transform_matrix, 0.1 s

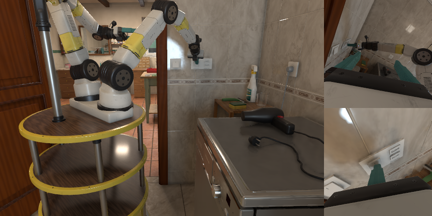R 867 -51 1114, 75 40 -52, 44 -90 -6, 0. L 439 115 1299, 61 -79 -7, -73 -60 32, 110. Camera -410 -929 1193, 68 67 -28, 70 -72 -1
right matrix: 0.493 0.440 0.751 0.867 0.189 -0.896 0.402 -0.051 0.849 -0.056 -0.525 1.114; gripper: 0.000
left matrix: 0.292 -0.733 0.614 0.439 0.142 -0.601 -0.786 0.115 0.946 0.317 -0.071 1.299; gripper: 0.110

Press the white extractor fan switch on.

right matrix: 0.491 0.438 0.753 0.873 0.187 -0.897 0.400 -0.045 0.851 -0.056 -0.523 1.114
left matrix: 0.291 -0.734 0.614 0.439 0.142 -0.601 -0.786 0.115 0.946 0.316 -0.070 1.299
